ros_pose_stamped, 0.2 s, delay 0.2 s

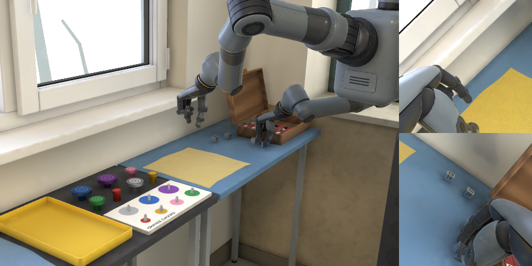R 469 -48 26, 5 0 -100, 99 -9 5, 5, tips 17 34 124, 24 56 125, 6 55 125, -13 40 66. L 519 292 159, 1 0 -100, -100 0 -1, 19, tips 16 -22 124, 26 -71 125, 6 -44 75, -13 -40 67. Base. Camera -543 1459 618, 63 -71 -30, -74 -67 3
right_pose: {position: {x: 0.4692, y: -0.0477, z: 0.0259}, orientation: {x: 0.739, y: 0.674, z: 0.017, w: 0.017}}
right_gripper: {position: 0.0051}
right_thumb: {thumb_x: 0.0169, thumb_y: 0.0339, thumb_z: 0.1240}
right_index: {index_x: 0.0243, index_y: 0.0557, index_z: 0.1250}
right_middle: {middle_x: 0.0056, middle_y: 0.0554, middle_z: 0.1252}
right_ring: {ring_x: -0.0131, ring_y: 0.0400, ring_z: 0.0663}
left_pose: {position: {x: 0.5195, y: 0.2918, z: 0.1592}, orientation: {x: -0.706, y: 0.709, z: -0.003, w: 0.006}}
left_gripper: {position: 0.0185}
left_thumb: {thumb_x: 0.0163, thumb_y: -0.0222, thumb_z: 0.1236}
left_index: {index_x: 0.0257, index_y: -0.0705, index_z: 0.1250}
left_middle: {middle_x: 0.0056, middle_y: -0.0438, middle_z: 0.0748}
left_ring: {ring_x: -0.0131, ring_y: -0.0403, ring_z: 0.0669}
base: {forward: 0.0000, left: 0.0000, turn_left: 0.000}

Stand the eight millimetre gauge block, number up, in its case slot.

right_pose: {position: {x: 0.4688, y: -0.0496, z: 0.0401}, orientation: {x: 0.739, y: 0.674, z: 0.016, w: 0.017}}
right_gripper: {position: 0.0003}
right_thumb: {thumb_x: 0.0200, thumb_y: 0.0606, thumb_z: 0.1126}
right_index: {index_x: 0.0233, index_y: 0.0427, index_z: 0.1196}
right_middle: {middle_x: 0.0056, middle_y: 0.0444, middle_z: 0.1188}
right_ring: {ring_x: -0.0131, ring_y: 0.0400, ring_z: 0.0616}
left_pose: {position: {x: 0.5196, y: 0.2917, z: 0.1591}, orientation: {x: -0.706, y: 0.709, z: -0.003, w: 0.006}}
left_gripper: {position: 0.0182}
left_thumb: {thumb_x: 0.0164, thumb_y: -0.0220, thumb_z: 0.1236}
left_index: {index_x: 0.0256, index_y: -0.0706, index_z: 0.1249}
left_middle: {middle_x: 0.0056, middle_y: -0.0440, middle_z: 0.0745}
left_ring: {ring_x: -0.0132, ring_y: -0.0398, ring_z: 0.0667}
